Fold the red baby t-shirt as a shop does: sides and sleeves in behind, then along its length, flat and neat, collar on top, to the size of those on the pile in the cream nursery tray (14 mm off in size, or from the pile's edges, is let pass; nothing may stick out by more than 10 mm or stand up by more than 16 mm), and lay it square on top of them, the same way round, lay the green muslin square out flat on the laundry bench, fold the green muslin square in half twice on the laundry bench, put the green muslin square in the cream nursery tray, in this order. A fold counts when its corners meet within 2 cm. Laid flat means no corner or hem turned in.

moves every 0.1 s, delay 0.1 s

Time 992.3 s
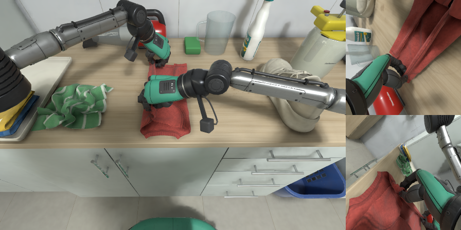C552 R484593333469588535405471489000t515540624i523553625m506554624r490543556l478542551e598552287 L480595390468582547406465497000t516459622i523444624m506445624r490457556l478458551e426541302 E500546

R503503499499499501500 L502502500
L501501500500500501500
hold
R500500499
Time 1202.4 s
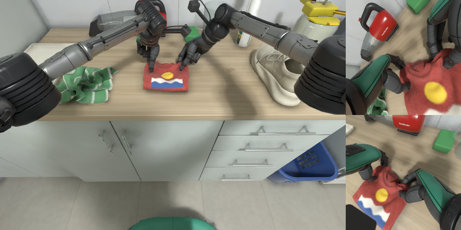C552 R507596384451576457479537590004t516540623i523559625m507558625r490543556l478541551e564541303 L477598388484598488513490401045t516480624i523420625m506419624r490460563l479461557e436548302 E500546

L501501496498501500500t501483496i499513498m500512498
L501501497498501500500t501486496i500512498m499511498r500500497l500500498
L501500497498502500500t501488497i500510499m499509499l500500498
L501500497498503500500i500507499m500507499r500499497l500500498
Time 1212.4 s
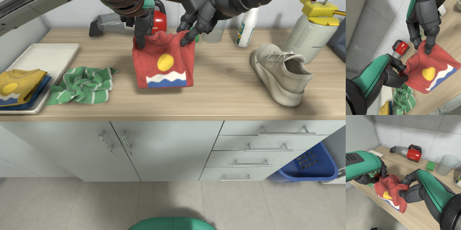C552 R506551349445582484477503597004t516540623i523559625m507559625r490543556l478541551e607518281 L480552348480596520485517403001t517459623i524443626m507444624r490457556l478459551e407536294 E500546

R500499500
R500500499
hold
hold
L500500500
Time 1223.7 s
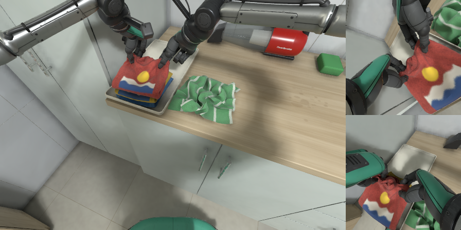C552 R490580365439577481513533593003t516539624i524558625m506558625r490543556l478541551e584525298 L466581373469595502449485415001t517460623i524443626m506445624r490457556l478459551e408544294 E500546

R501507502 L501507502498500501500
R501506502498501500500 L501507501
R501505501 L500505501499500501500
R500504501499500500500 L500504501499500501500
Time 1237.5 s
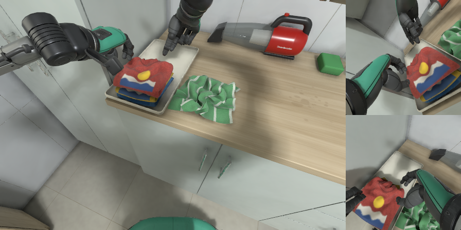C552 R495569370456588486522526594042t515519624i524576625m507576625r490540566l479539559e578517299 L461573357496591540455535418023t515474624i523434625m507436625r490459566l479461560e384547269 E500546

R496501502496500498500t500504500i500497500m500498500 L496508491t500496500
R496502502496500497500t500499500i500499500m499500500r500500501 L497509494501500499500t501500500i501500500e497499493
R496502502496500497500m500499500 L499508497t500495499i500503499m499504499r500500499l500500499e498498496
R496502502496500498500t500499500 L500508498t500499500i500501500m500501500r500500501l500501500
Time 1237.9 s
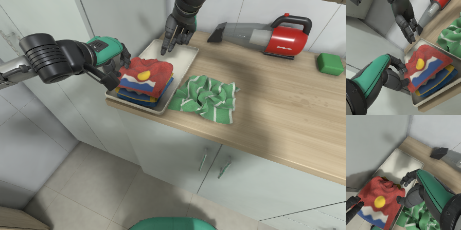C552 R494570371459589480523531592037t515521624i524573625m506574625r490540566l479539559e573517301 L460577354498590543456538418019t515471624i524437625m507437625r490459566l479461560e381547264 E500546

R496502502496500498500i500499500m500499500 L500508499t500495499i499503499m500502499r500501500
R496502502496499497500t500502500i500498500m500498500 L500508499500499500500t501488497i499506499m500505498r500500498l500500498
R495502501496499497500t500505500i500497500r500500499 L499508500t500499500i500499500m499500500r500501500l500499500
R494503501496499497500t500502500i500498500r500500499 L500508500t500495499i500502500m500503500r500500499l500499499
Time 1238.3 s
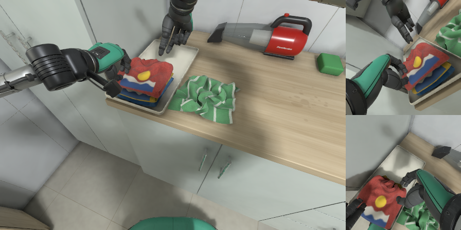C552 R492571372462589474524536590036t515521624i524572625m506573625r490540566l479539559e568518302 L460580354498590543457538418006t516462622i523442624m506442624r490460565l479461558e381548264 E500546

R495503502496499497500t500503500i500498500m500498500 L500508500t499507502i501496501m500496502r500500502l500500501
R495503502495500497500t501509498i499495499m500495499r500500498l500500498 L500508499
R495503502495500497500t500501500i500499500m500499500r500500501l500500501 L500508499m500496501
R494503501496499498500t500498500m500500501r500500501 L500508500t500503501
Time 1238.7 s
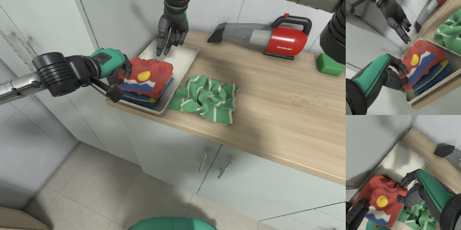C552 R490572372466588468525541588026t516528624i523568625m506569625r490540565l478539558e560520303 L460584354497590543457538418013t515466624i524438625m506439625r490460566l478461559e381549263 E500546

R496502501498499499500m500501501 Lt500503501
R499501500499500499500i500501500
R501500500 Lt501504501
L500502500t501504501
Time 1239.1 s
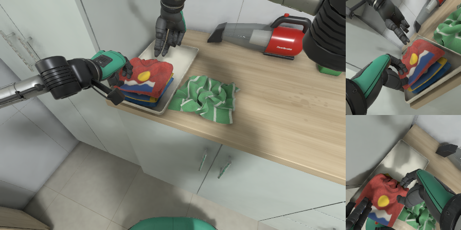C552 R488573372468588464525544586031t515524624i524569625m506570626r490540566l478539560e555521304 L460585354498590543457538418013t514466624i524438625m506438625r490460566l478461559e381550263 E500546

Lt501505501
hold
R500500500 Lt502506501
R500503500
R500507500 Lt502506501
R500509499
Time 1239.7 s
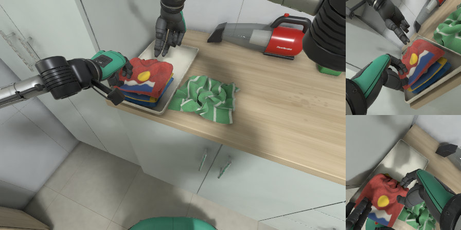C552 R488574372468588464525544586031t515524624i524569625m506570626r490540566l478539560e555521304 L460585354498590543457538418014t515467624i524438625m506438625r490460566l478461559e381550263 E500546

R500508499 Lt502506502
R499506498 Lt502507502
R499505498
R499503497
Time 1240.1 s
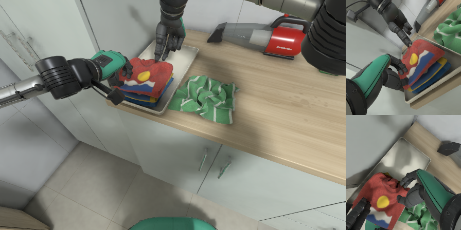C552 R488577372468588464525544586031t515524624i524569625m506570626r490540566l478539560e556522304 L460585354498590543457538418015t515467624i524438625m506438625r490460566l478461559e381550263 E500546

R499502497
R498502496
R497502495 Lt502507501
R497502494e503496499 Lt502508502
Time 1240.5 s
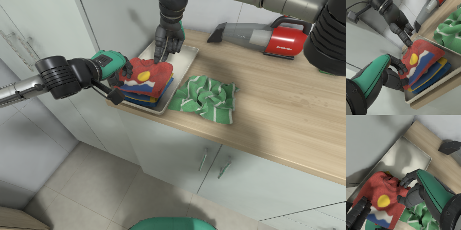C552 R488579370468588465525544586031t515524624i524569625m506570626r490540566l478539560e557523304 L460585354498590543457538418015t515468624i524438625m506438625r490460566l478461559e381550263 E500546

R498501494
R498501494
R498501495
R498502496
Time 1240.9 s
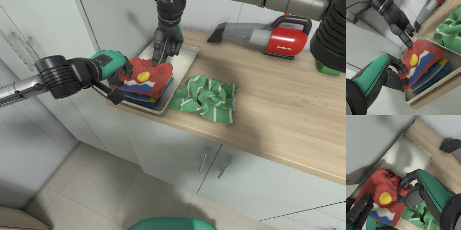C552 R487579368468588465525544586031t515524624i524570625m506570626r490540566l478539560e558521304 L460585354498590543457538418015t515468625i524438625m506438625r490460566l478461559e381550263 E500546

R498502496
R498502495
R498502495
R498502496 Lt502508501
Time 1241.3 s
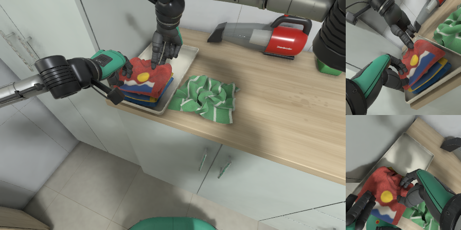C552 R486580366468588465525544586031t515524624i524570625m506570626r490540566l478539560e559521304 L460585354498590543457538418015t515468625i524438625m506438625r490460566l478461559e381550263 E500546

R498502496
R498502496
R498502496
R499502497
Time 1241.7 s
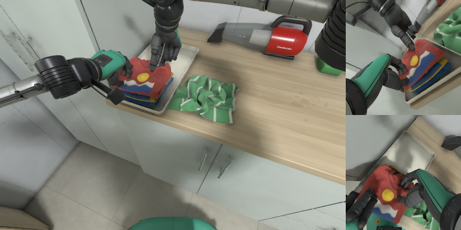C552 R485581364468588465525544586031t515524624i524570625m506570626r490540566l478539560e560521304 L460585354498590543457538418016t515469624i524438625m506438625r490460566l478461559e381550263 E500546

R499502497 Lt503508501
R499503497
R499503497
R499502497
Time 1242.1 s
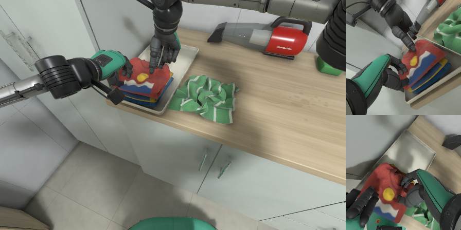C552 R485582363468588465525544586031t515524624i524569625m506570625r490540566l478539560e560522304 L460585354498590543457538418016t515469624i524438625m506438625r490460566l478461559e381550263 E500546

R499502498 Lt501500500i500501500m500502499r500500499
Lt501493498i499504499m500504498r500500497l501500498
Lt501487496i499506498m500507497
Lt501489497r500500497l501499497
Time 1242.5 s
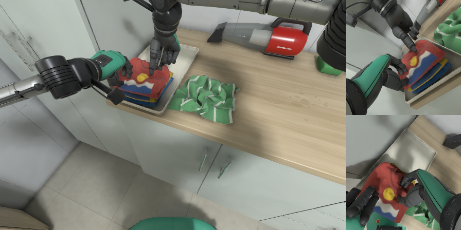C552 R484583362468588465525544587031t515524624i524569625m506570625r490540566l478539560e560522304 L460585354497590543457538418012t515467623i524439625m506439624r490460565l478461559e381550263 E500546

Lt501494498m500503499r500500497
Ri500501501 Lt500500501i500501500r500500497l501500498
Rm500501500 Lt500503502i500500501m500499501r500500497l500500498
Lt499505502i500499501r500500497l500500498
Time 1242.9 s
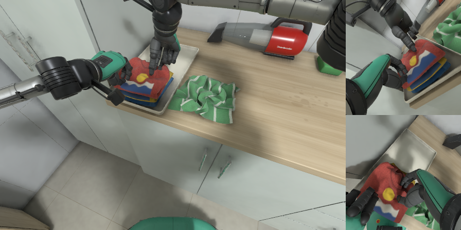C552 R484583362469588465525544586031t515524624i524570625m506569625r490540566l478539560e560522304 L460586354498590543457538418000t516458621i523443623m506444623r490460562l479460556e381550263 E500546

Lm500499502r500499498l500500498
Lt499504501l500499499
Ri501500499 Lt500504502m500499501r500499501l500500501
Lr500499502l500500502
Lr500500503l500501503
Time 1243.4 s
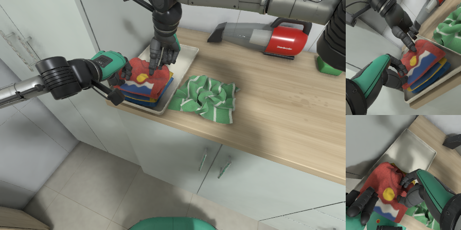C552 R484583362469588465525544586031t515524624i524569625m506570625r490540566l478539560e560522304 L460585354498590543457538418004t515462623i523443624m506443625r490459560l479460554e381550263 E500546

R500502500i500501500 Li501499501
R501503502 Lr500500502
R502503503m500501501 Ll501500501
R502502503t500501500m500501501 Li500501500m500501500r500500502l501500501
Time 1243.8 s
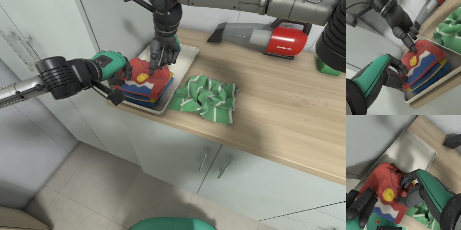C552 R485583363468588465525544586030t515524624i524570625m506568624r490540566l478539560e560522304 L460585354498590543457538418005t516462623i524442625m506442625r491459562l478460556e381550263 E500546

R502502503t500506499i499498500m500499500r500500499l501500499
R503502504t501511498i499495499m500497499r500500497l501500497 Ll500500501
R503501505
R503501505t500505500m500500501r500500497l501500497
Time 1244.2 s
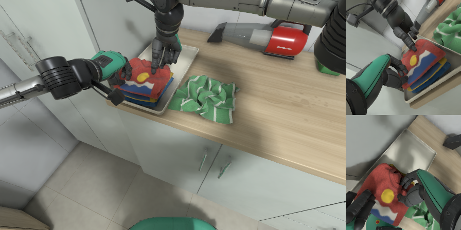C552 R486584364468588465525544586020t516530623i523566624m506565623r490540564l479539558e560523304 L460585354498590543457538418004t516462623i524442625m506443625r491459564l479460558e381550263 E500546

R503501504t500500501r500500497l501500497
R503500504t499498501i500501501r500500497
R503500505i500500501r500501498l500501498
R503500505t500499500m500500501l499501500
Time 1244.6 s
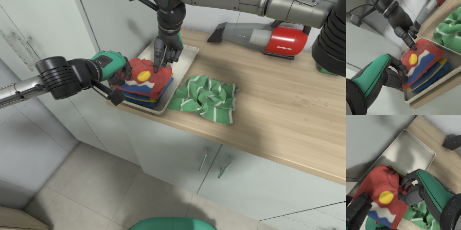C552 R487584366468588464525544586019t516531624i523565625m506565624r490540561l480539555e560523304 L460585354498590543457538418004t516462623i524442625m506443625r491459564l479460558e381550263 E500546

R503500505t500499500r500501501
R503500505l500500502
R503500504r500500502
R503500504l501499502
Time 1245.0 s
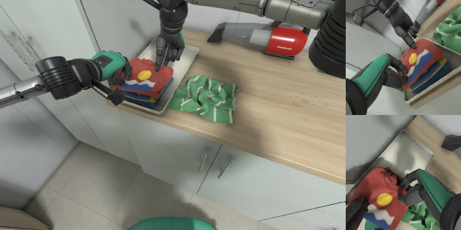C552 R488584368468588464525544586020t515529624i523565625m506565625r490541561l479540556e559524304 L460585354498590543457538418004t516462623i524442625m506443625r491459564l479460558e381550263 E500546

R503500505r500500502
R502500504
R502501504t500499500l500500501
R503501504
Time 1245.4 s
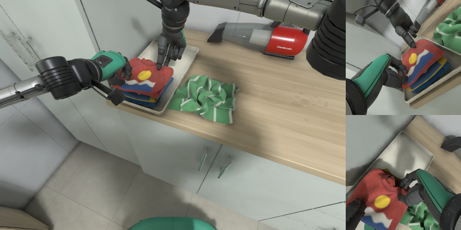C552 R489584370468588464525544586020t515529624i523565625m506565625r491541564l479539557e559525304 L460585354498590543457538418004t516462623i524442625m506443625r491459564l479460558e381550263 E500546

R503500504r499499501
R502500504
R502500503
R502499503
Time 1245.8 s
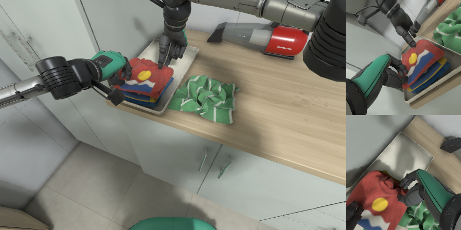C552 R490584372468588464525544586021t515528624i523565625m506565625r490540564l479539558e558525304 L460585354498590543457538418004t516462623i524442625m506443625r491459564l479460558e381550263 E500546

R502498503
R502498503
R502497503t500495500i501505500m500505500r500500502l500500502
R502496503
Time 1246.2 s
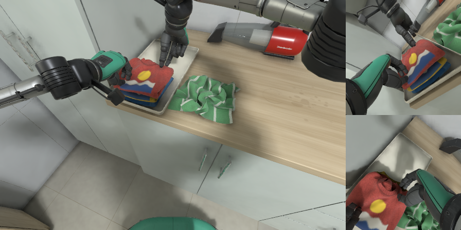C552 R491584373468588464525544586021t515528624i523565625m506565625r490540564l479539558e557525304 L460585354498590543457538418004t516462623i524443625m506443625r491459564l479460558e381550263 E500546

R502494504
R502492505
R502490505
R502489505
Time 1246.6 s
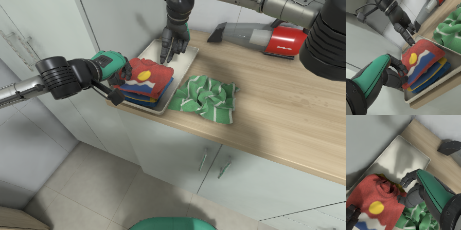C552 R492581375468588464525544586031t515524624i524570625m506569625r490540566l478539560e556525304 L460585354498590543457538418004t516462623i524443625m506443625r491459564l479460558e381550263 E500546

R503487505e496494499
R503488505e495492499
R501492503
hold
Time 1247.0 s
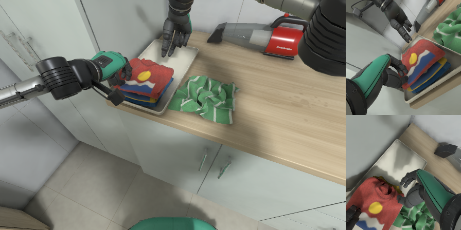C552 R493576377468588464525544586031t515524624i524570625m506569625r490540566l478539560e554523304 L460586354498590543457538418004t516462623i524443625m506443625r491459564l479460558e381550263 E500546

hold
R500500500500499500500
R499500500502496500500
R497500500503492499500
R496499500504490499500
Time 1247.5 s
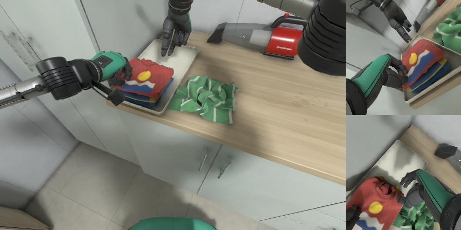C552 R493576377469588465522543588031t515524624i524570625m506569625r490540566l478539560e554522304 L460586354498590543457538418004t516462623i524443625m506443625r491459564l479460558e381550263 E500546

R495499500505488499500i500501500m500501500
R495499500506486499500
R495499500506485499500m500501500
R494500499507484499500
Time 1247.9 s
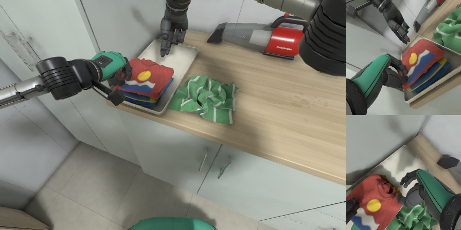C552 R491576377477591466507536593032t515523624i524570625m506570625r490540566l478539560e555523304 L460586354498590543457538418004t516462623i524443625m506443625r491459564l479460558e381550263 E500546

R494500499507484499500
R495499500506487499500
R496499500504490499500
R497499500504491500500
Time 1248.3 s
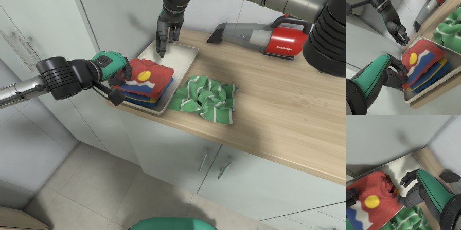C552 R489576378486595471486527595032t515523624i524571625m506571625r490540566l478539560e557523304 L460586354498590543457538418004t516462623i524443625m506443625r491459564l479460558e381550263 E500546

R497499500504491500500
R497499499504491499500
R497500499504491499500
R497500500504491499500
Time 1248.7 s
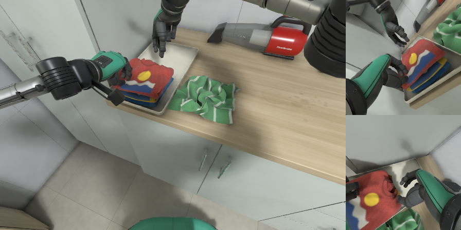C552 R488576378491597475473521594032t515523624i524571625m506571625r490540566l478539560e558524304 L460586354498590543457538418004t516462623i524443625m506443625r491459564l479460558e381550263 E500546

R497499500503490500500e501498500
R496499499503490500500
R497499500504491499500
R497499500504491499500
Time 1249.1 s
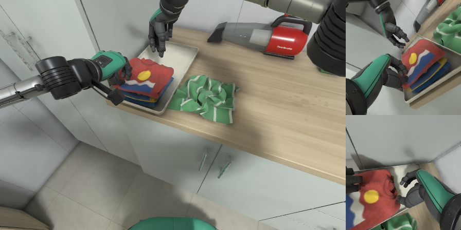C553 R487575377495598480459517590032t515523624i524571625m506571625r490540566l478539560e558523304 L460585354498590543457538418004t516462623i524443625m506443625r491459564l479460558e381550263 E500546

R496500499504491499500
R496500499504491500500
R497500500504491500500
R497500500504491499500
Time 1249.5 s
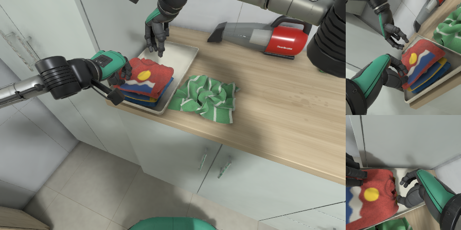C552 R486575378499599486447512584032t515523624i524571625m506571625r490540566l478539560e559524304 L460585354498590543457538418004t516462623i524443625m506443625r491459564l479460558e381550263 E500546

R497499499504490499500
R496499498505487499500
R495500499506485499500
R495500499506484499500
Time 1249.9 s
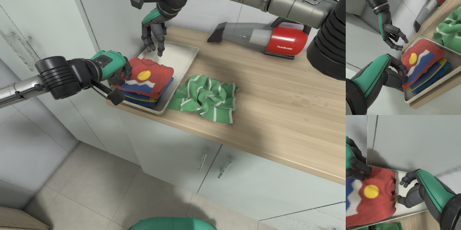C552 R484575378502600493434507575032t515523624i524571625m506571625r490540566l478539560e560525304 L460585354498590543457538418004t516462623i524443625m506443625r491459564l479460558e381550263 E500546

R495499500506485499500
R496500500506486499500
R496500499506487499500
R497500499505489499500
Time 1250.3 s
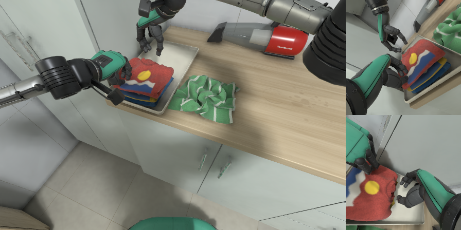C552 R482575378505600503419502558032t515523624i524571625m506571625r490540566l478539560e560528304 L460585354498590543457538418004t516462623i524443625m506443625r491459564l479460558e381550263 E500546

R497500499504491499500
R498503500502495500500e499500500
R499506500500498500500
R500507500
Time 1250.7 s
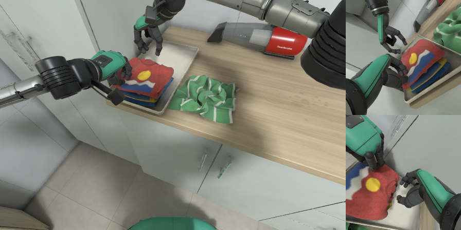C552 R481576378505599509412500547032t515523624i524571625m506571625r490540566l478539560e560529304 L460585354498590543457538418004t516462623i524443625m506443625r491459564l479460558e381550263 E500546

R500509499
R500508500
R500507500
R500507500
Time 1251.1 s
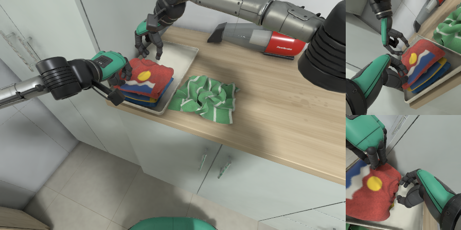C552 R481580378505599509412500547032t515523624i524571625m506571625r490540566l478539560e560530304 L460586354498590543457538418004t516462623i524443625m506443625r491459564l479460558e381550263 E500546

R500508500
R500508500
R500508499
R500508499500500499500
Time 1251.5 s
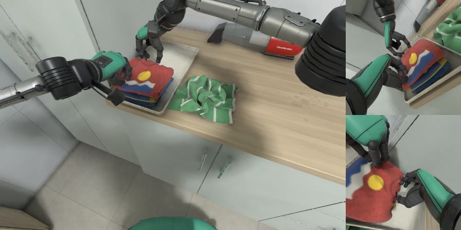C552 R481583378505599509412500547032t515523624i524571625m506571625r490540566l478539560e559532304 L460586354498590543457538418004t516462623i524443625m506443625r491459564l479460558e381550263 E500546

R500508500
R500507500
R500507500
hold
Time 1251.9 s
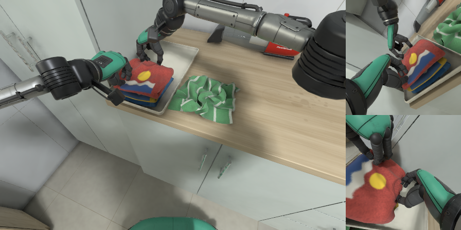C552 R481586378506599509412501547032t515523624i524571625m506571625r490540566l478539560e559534304 L460586354498590543457538418004t516462623i524443625m506443625r491459564l479460558e381550263 E500546

Rt500499501
Ri500501501
R500503500
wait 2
R501503500i500502501
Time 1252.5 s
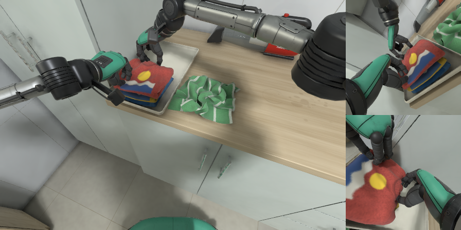C552 R481587378505599509412500547032t515523625i524570626m506571625r490540566l478539560e559534305 L460586354498590543457538418004t516462623i524443625m506443625r491459564l479460558e381550263 E500546

R501502500m500501500
Ri500503501
R501502501t500498499i500504500m500501500
Rt500499500m500501500
R501502501t500498500i500504500m500501500
R501502502i500505500m500502500
R501502503t500497500i500506500m500503500
R501502503i500507500
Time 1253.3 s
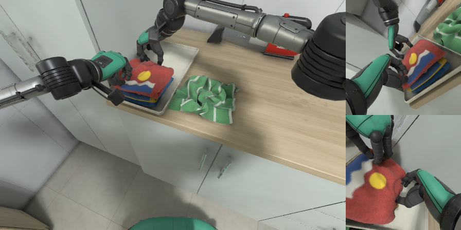C552 R481587378505599509412501547036t515521624i524572625m506573625r490540566l478539560e559534305 L460586354498590543457538418004t516462623i524443625m506443625r491459564l479460558e381550263 E500546

R501501503t500497500m500502500
R501501502500500500500t500496500i500506501m500502500
R501501502i500506501m500503500
R501501503t500497500i500507500m500503500
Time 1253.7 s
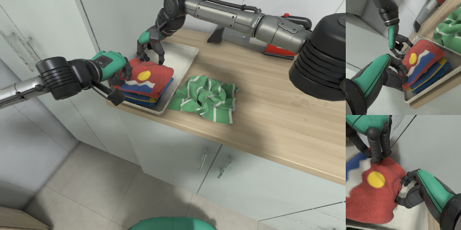C552 R482587379505599509412501547043t515518624i523577625m506575625r490540566l478539560e558535304 L460586354498590543457538418004t516462623i524443625m506443625r491459564l479460558e381550263 E500546

R500502503t500498500m500503500
R500502503t500498500i500505500
R501501503t500497500i500506500m500503500
hold
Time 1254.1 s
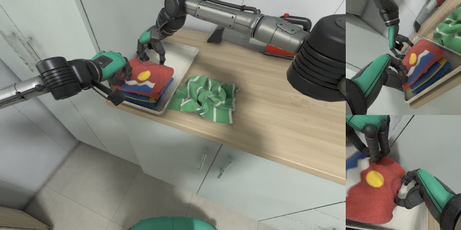C552 R482587380505599509412500547049t515515624i524581625m506579625r490540566l478539560e558535305 L460586354497590543457538418004t516462623i524443625m506443625r491459564l479460558e381550263 E500546

R501502502t500497500i500505500m500503500
R501502502
R501502503t500497500i500504500m500502500
hold
